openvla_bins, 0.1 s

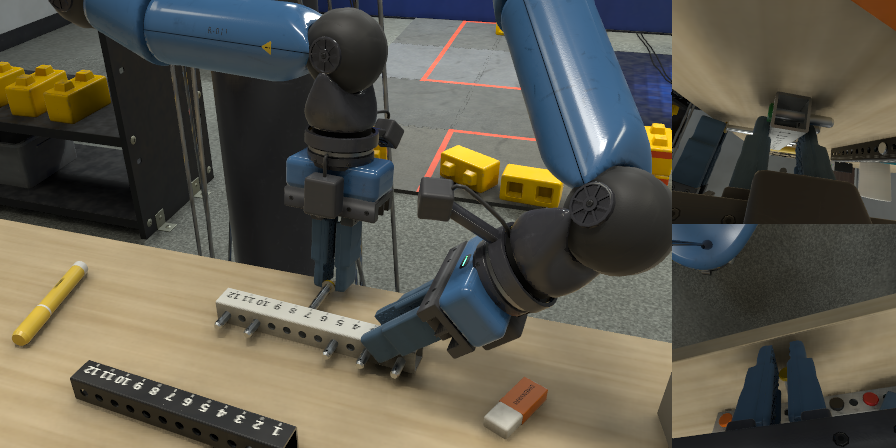R -1 51 706, -5 92 38, 91 19 -36, 13. L 46 95 609, -66 44 61, -40 48 -78, 25. Camera 427, -3 -86 -52

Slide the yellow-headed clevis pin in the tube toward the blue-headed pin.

126 128 128 128 128 128 0 128 128 128 128 128 128 0
